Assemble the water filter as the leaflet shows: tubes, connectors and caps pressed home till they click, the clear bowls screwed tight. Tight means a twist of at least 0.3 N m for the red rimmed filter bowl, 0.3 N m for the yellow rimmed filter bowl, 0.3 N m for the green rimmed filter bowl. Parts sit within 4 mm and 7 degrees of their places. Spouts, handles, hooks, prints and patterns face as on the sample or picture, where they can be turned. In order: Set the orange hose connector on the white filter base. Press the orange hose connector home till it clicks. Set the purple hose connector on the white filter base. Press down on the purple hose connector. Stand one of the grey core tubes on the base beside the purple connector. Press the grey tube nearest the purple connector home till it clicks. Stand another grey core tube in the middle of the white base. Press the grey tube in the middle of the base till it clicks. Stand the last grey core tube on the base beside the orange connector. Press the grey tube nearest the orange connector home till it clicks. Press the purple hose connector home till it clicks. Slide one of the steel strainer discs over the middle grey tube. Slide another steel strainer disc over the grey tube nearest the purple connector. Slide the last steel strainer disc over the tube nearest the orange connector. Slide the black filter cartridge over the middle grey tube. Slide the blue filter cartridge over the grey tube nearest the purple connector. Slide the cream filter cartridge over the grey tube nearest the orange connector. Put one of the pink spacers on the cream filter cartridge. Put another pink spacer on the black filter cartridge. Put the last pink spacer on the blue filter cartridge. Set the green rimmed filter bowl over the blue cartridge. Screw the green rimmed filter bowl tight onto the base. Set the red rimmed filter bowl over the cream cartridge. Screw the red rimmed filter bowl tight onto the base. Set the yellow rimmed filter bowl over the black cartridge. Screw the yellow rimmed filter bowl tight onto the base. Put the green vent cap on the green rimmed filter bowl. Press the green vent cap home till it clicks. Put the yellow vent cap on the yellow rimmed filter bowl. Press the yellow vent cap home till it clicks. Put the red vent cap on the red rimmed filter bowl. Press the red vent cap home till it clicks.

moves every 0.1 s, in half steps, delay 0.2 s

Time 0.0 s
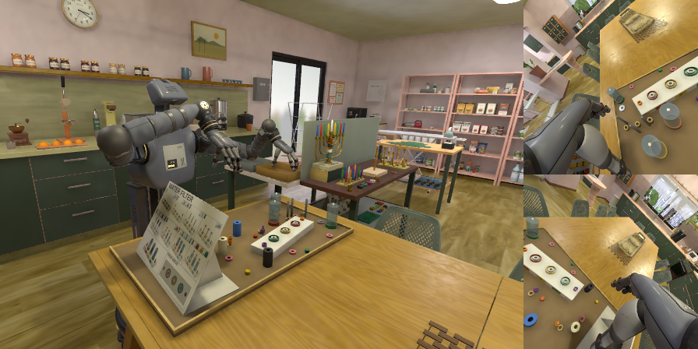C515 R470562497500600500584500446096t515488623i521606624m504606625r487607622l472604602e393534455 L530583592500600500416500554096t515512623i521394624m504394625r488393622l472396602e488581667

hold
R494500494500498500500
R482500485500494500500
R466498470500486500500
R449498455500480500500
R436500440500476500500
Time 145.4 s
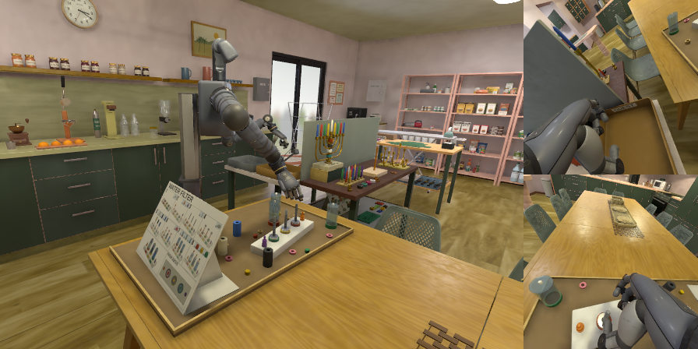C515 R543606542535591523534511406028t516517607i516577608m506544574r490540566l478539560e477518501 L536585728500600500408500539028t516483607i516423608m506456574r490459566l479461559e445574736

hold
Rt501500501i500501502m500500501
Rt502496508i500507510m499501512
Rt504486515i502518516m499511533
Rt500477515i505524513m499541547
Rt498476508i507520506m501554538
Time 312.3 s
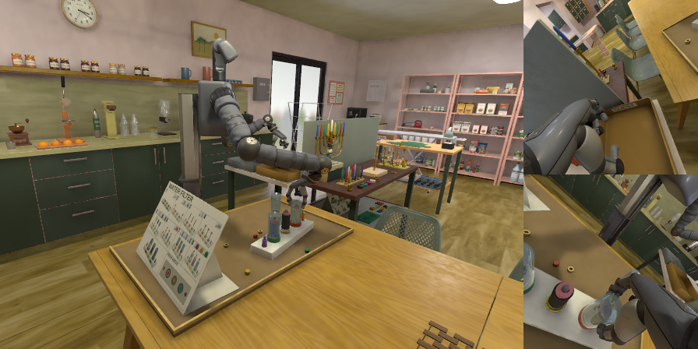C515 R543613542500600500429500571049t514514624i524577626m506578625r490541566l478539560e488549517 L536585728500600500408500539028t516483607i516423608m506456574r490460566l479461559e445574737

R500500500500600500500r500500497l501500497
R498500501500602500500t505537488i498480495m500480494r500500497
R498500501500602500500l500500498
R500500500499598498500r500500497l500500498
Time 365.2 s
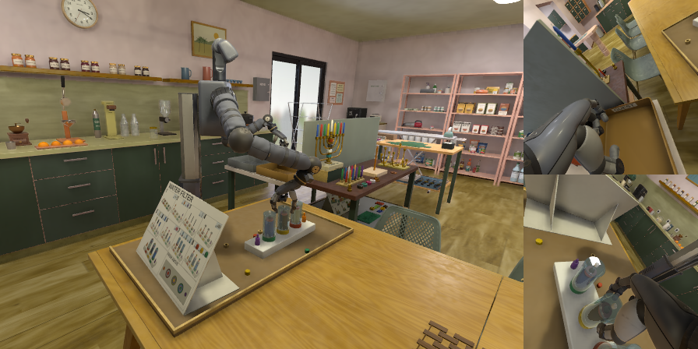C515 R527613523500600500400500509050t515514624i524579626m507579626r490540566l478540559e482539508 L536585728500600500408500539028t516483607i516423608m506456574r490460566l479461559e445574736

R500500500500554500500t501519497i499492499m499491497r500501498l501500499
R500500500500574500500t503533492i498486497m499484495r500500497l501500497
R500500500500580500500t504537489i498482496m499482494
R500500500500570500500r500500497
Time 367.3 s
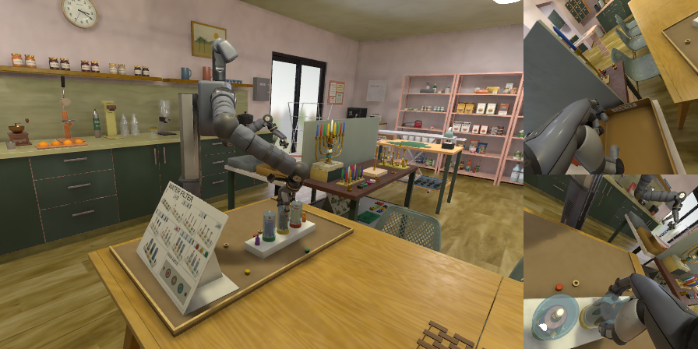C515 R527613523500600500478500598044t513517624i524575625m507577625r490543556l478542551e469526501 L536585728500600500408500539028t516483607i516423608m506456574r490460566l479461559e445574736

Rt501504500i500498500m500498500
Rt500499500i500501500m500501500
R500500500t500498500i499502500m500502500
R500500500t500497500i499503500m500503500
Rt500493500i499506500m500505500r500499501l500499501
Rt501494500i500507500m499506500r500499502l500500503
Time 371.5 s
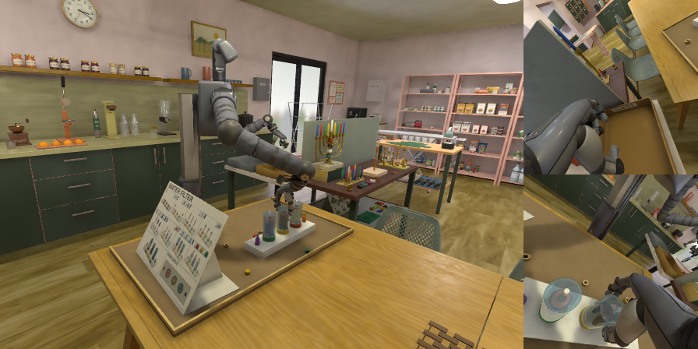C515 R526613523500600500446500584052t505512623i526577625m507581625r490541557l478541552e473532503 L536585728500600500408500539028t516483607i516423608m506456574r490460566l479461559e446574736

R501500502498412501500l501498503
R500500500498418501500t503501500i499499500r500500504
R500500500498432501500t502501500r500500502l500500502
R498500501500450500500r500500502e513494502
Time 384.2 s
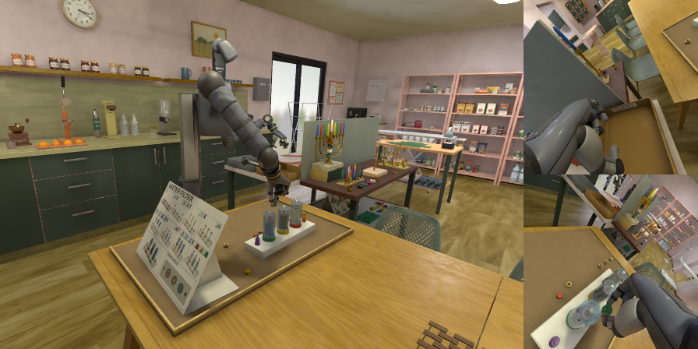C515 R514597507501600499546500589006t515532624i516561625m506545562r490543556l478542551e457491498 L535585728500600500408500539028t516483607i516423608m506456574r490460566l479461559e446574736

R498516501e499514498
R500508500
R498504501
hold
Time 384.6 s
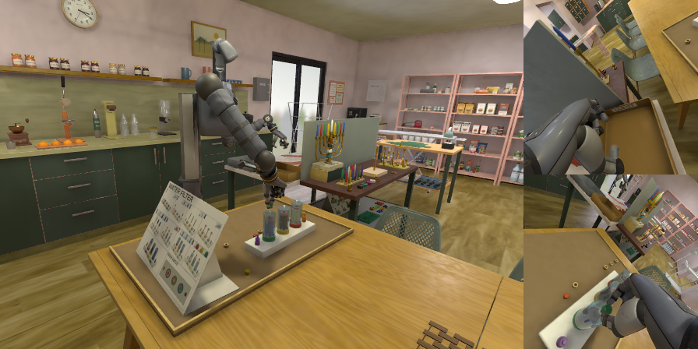C515 R511601507500600500543500590006t516532624i516561625m506545562r490543556l478542551e455493498 L536585728500600500408500539028t516483607i516423608m506456574r490460566l479461559e446575736

hold
hold
hold
hold
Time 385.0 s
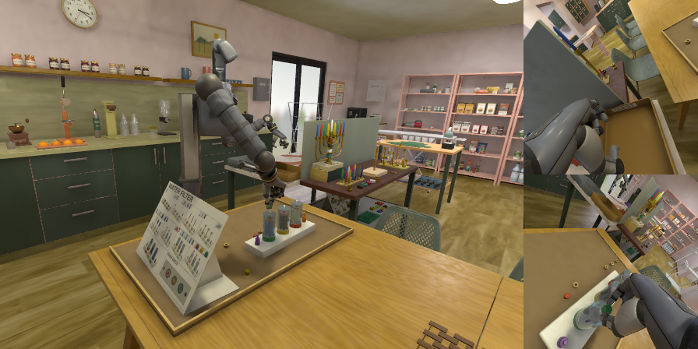C515 R511601507500600500543500590006t517532624i516561625m506545562r490543556l478542551e455493498 L536585728500600500408500539028t516483607i516423608m506456574r490460566l479461559e446575736

hold
R500506500501500497500
R500512500501500496500
R499514498e499512498
R502512499e499512498
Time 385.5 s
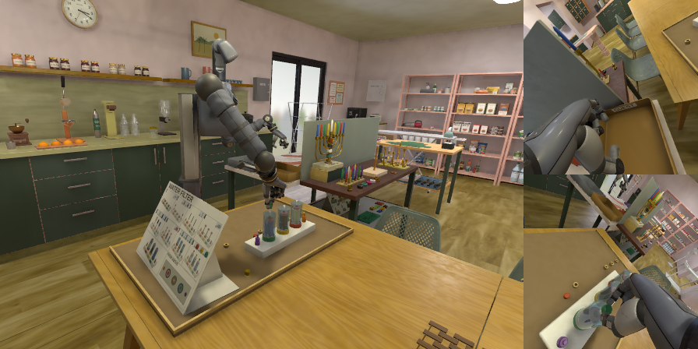C515 R511601507500600500543500590006t517532624i516561625m506545562r490543556l478542551e455494498 L536585728500600500408500539028t516483607i516423608m506456574r490460566l479461559e446575736

R500512500502500499500t499507498e499514498
R498512501t500505499i501495499e499516498
R500508500t500502500i500498500
R500506500t501499500i500501500
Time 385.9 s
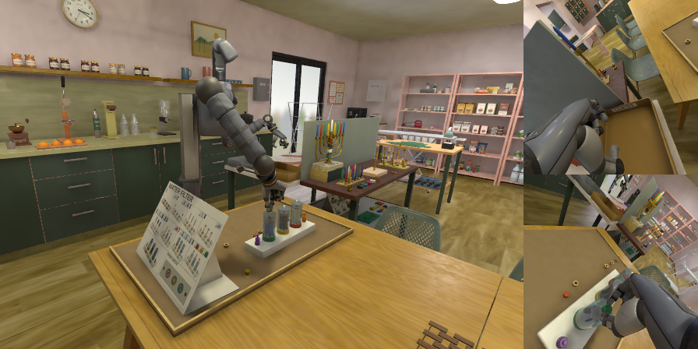C515 R511604507502600500543499590006t517532624i516561625m506545562r490543556l478542551e455496498 L536585728500600500408500539028t516483607i516423608m506456574r490460566l479461559e446574736

Rt501498500i500502500
Rt500496500i500503500
hold
Ri500503500m500500502r500499502l500499501
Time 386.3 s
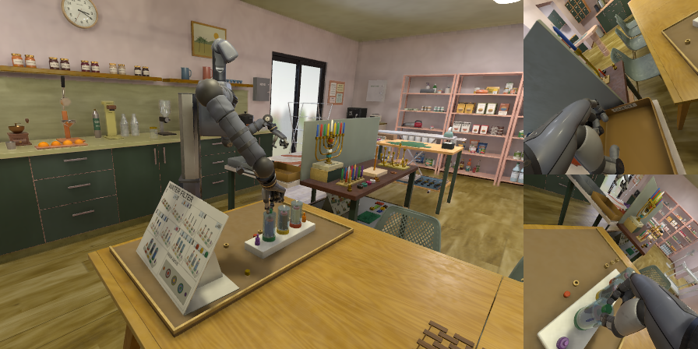C515 R511606507502600501543498590008t517531624i515562625m506545562r490543556l478542551e455498497 L536585728500600500408500539028t516483607i516423608m506456574r490460566l479461559e446575736

Rt499498500m500499505r500498504l501498503
Ri500502500m500497506r500499503l501498506
R500498500t499498500i500502500m500499507r500499506l500499504
R500488500r500499505
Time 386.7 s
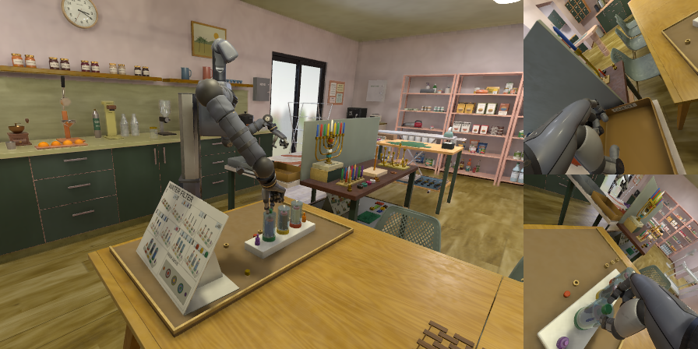C515 R511606507502600501543499590013t516527624i515566625m506544564r490542558l478541552e455498497 L536585728500600500408500539028t516483607i516423608m506456574r490460566l479461559e446575736

R501476504m500501504r500500504l500500502
R506472517499500503500r500500502
R512478527m500500502r500500502
R512496527m500500502l500500502
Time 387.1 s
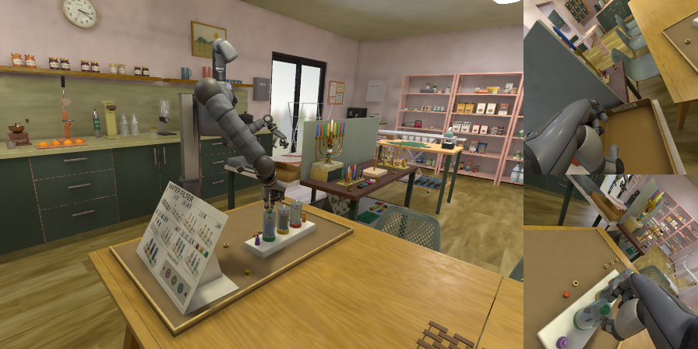C515 R511604507502600501543499590015t516526624i516568625m506543571r490540563l478540556e454496498 L536585728500600500408500539028t516483607i516423608m506456574r490460566l479461559e446575736

R509514520
R502524510r500500501
R498524501l501499501
R495526498
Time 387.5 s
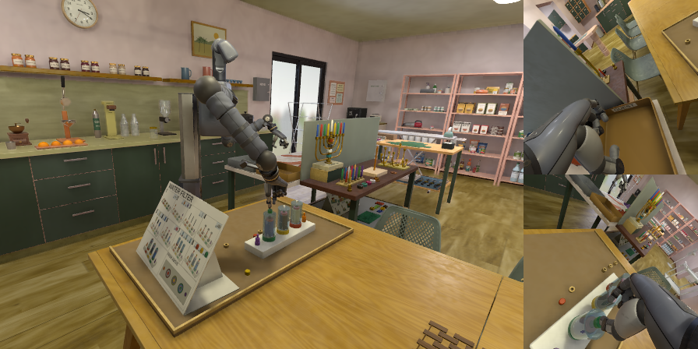C515 R514602513501600500543500590015t516526624i516568625m506543574r490540565l478540559e454496498 L536585728500600500408500539028t516483607i516423608m506456574r490460566l479461559e446575736

R496534499t499499501
R497534499503498501500t500498502
hold
Rt502497503
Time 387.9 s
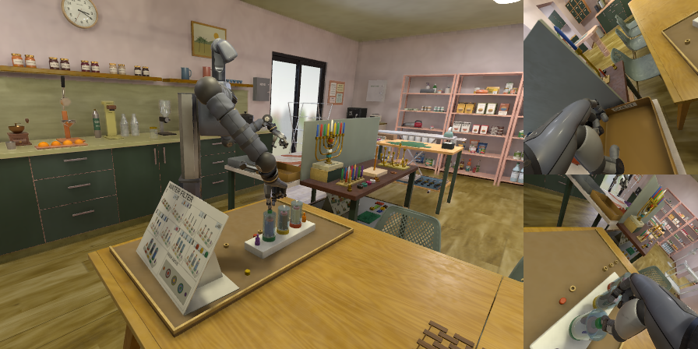C515 R513603513501600499543501590014t514527623i516568625m506543574r490540566l479539560e455497498 L535585729500600499408500539028t516483607i516423608m506456574r490460566l479461559e446574736

Rt502496503
R500532500t502495503
R500520500
R499504498t502494502
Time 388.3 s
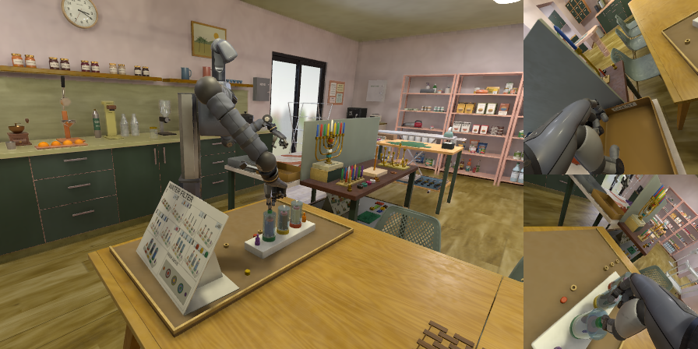C515 R513603512500600497543502590013t514528623i516568625m506543574r490540566l479539560e455496498 L535586729500600499408500539028t516483607i516423608m506456574r490460566l479461559e446575736

R501476497506500500500t503494502
R504448501504504499500
R524444513501514497500t500500499
R544462528502526499500t499503498
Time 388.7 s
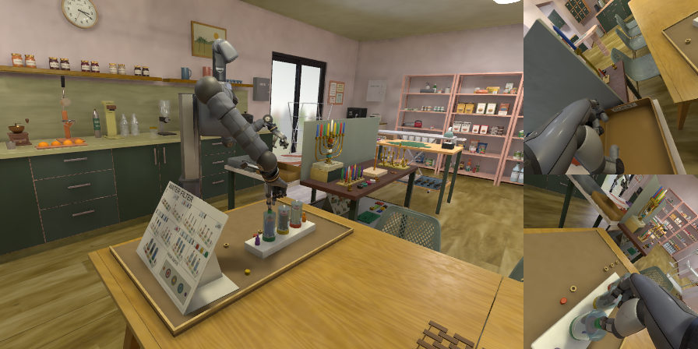C515 R513601512500600499543501590017t516524626i516568625m506543574r490540566l479539560e454495498 L536585728500600500408500539028t516483607i516423608m506456574r490460566l479461559e446575736

R564482534502534499500
R574496533502538499500
R576500534502538499500
R574498535500538500500
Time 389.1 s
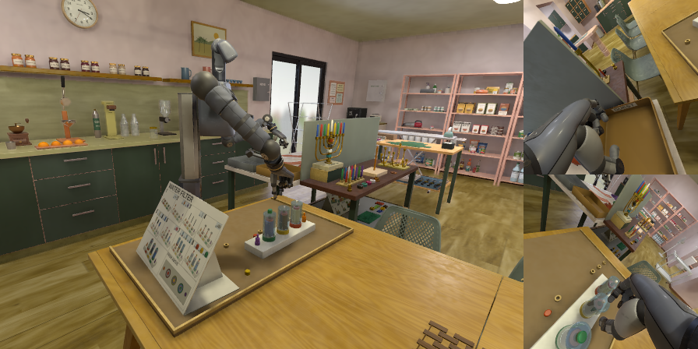C515 R519593516500600500554500584017t516524625i516568625m506543574r490540566l479539560e452492498 L535585728500600500408500539028t516483607i516423608m506456574r490460566l479461559e446575736

R571496536498538501500
R569496537500538500500
R565496532499536498500
R559498527500532500500
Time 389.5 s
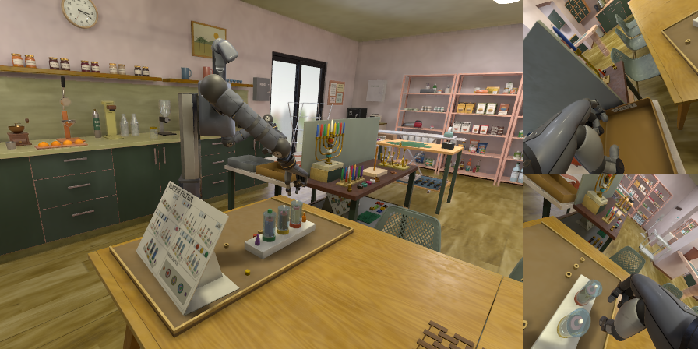C515 R537593524500600500578500563016t515525624i516568625m506543574r490540566l479539560e460494498 L536585728500600500408500539028t516483607i516423608m506456574r490460566l479461559e446575736

R555500529502530499500
R555498529502530499500
R557496528499532498500
R562498529497536499500
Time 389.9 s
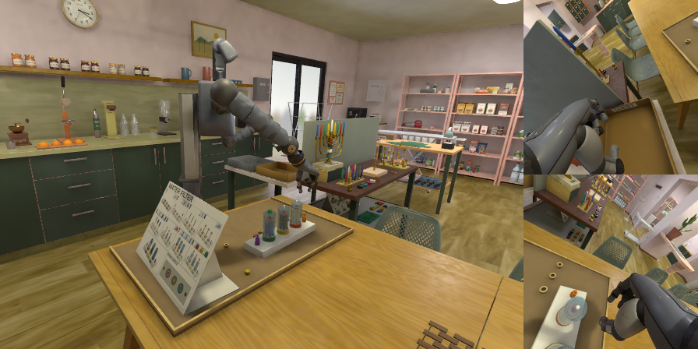C515 R550592531500600500590500543016t515525624i516568625m506543574r490540566l479539560e468498498 L536585728500600500408500539028t516483607i516423608m506456574r490460566l479461559e446575736

R565498532500538500500
R562500529500536500500
R552500526499532498500
R537498520499524498500e524552514
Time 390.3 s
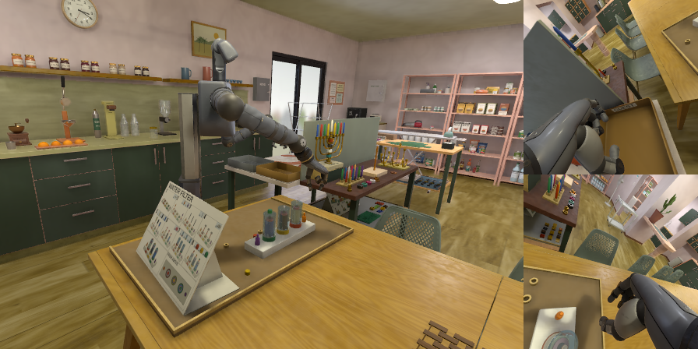C515 R561592537500600500597500523016t515525624i516568625m506543574r490540566l479539560e474511499 L536585728500600500408500539028t516483607i516423608m506456574r490460566l479461559e446575736

R524498514499516498500
R511500507
R505500502500502500500
hold
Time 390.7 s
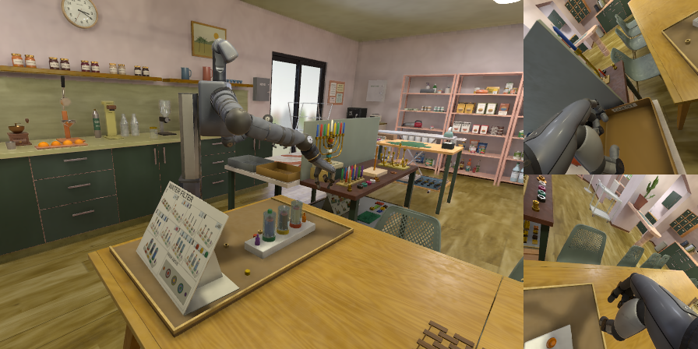C515 R571591542500600500600500502016t515525624i516568625m506543574r490540566l479539560e480522502 L536585728500600500408500539028t516483607i516423608m506456574r490460566l479461559e446575736

hold
hold
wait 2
Re492520503
Re488538507
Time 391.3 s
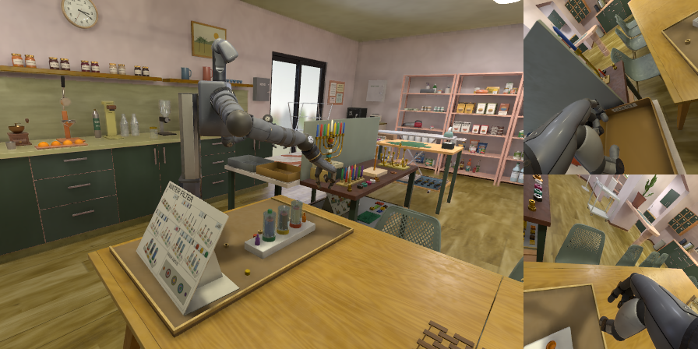C515 R572592543500600500600500500016t515525624i516568625m506543574r490540566l479539560e480523502 L536585728500600500408500539028t516483607i516423608m506456574r490460566l479461559e446575736

Re484544508
Re485548512
Re485554516
Re484560521
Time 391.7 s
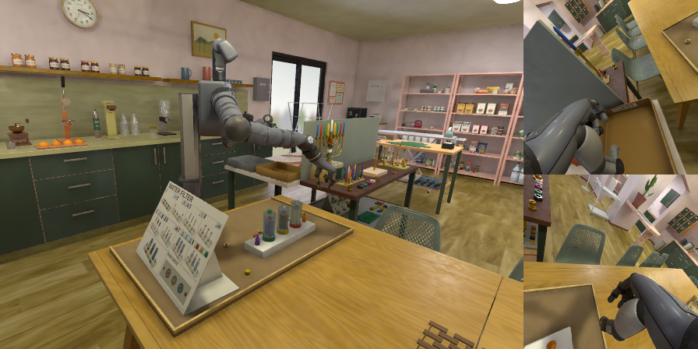C515 R572592543500600500600500500016t515525624i516568625m506543574r490540566l479539560e478529503 L536585728500600500408500539028t516483607i516423608m506456574r490460566l479461559e446575736

Re484568527
Re487574535
Re488576543
Re491576550
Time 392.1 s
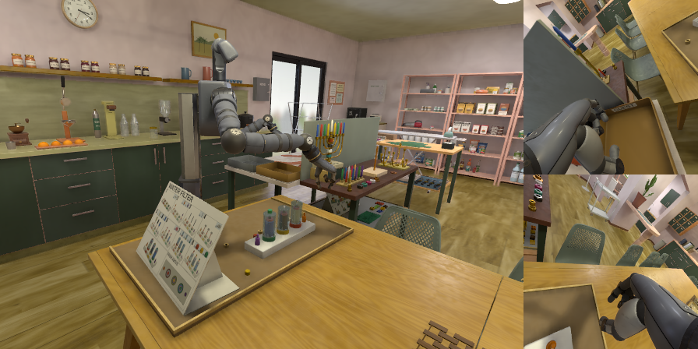C515 R572592543500600501600500500016t515525624i516568625m506543574r490540566l479539560e475542508 L536585728500600500408500539028t516483607i516423608m506456574r490460566l479461559e446575736

Re495576557
Re499574562
Re504568569
Re508562574
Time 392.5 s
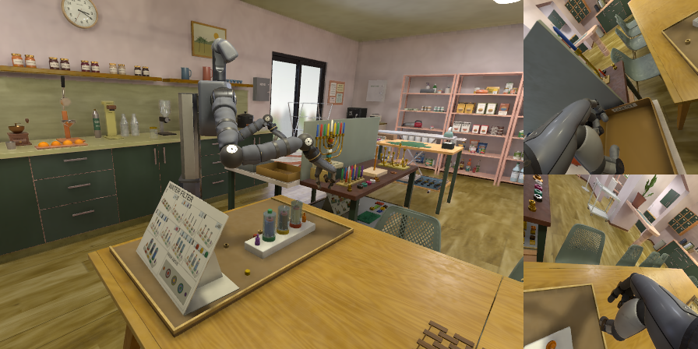C515 R572592542501600501600499500016t515525624i516568625m506543574r490540566l479539560e473558518 L536585728500600500408500539028t516483607i516423608m506456574r490460566l479461559e446574736

Re514558578
R500500500e517552581
Re519542576
hold
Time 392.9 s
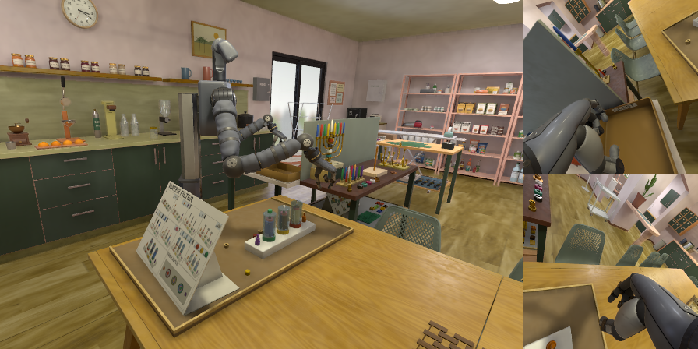C515 R572592543501600501600499500016t515525624i516568625m506543574r490540566l479539560e474572533 L536585728500600500408500539028t516483607i516423608m506456574r490460566l479461559e446575736

hold
hold
R490502491500504500500i500501500e491504505
R480506480500510500500
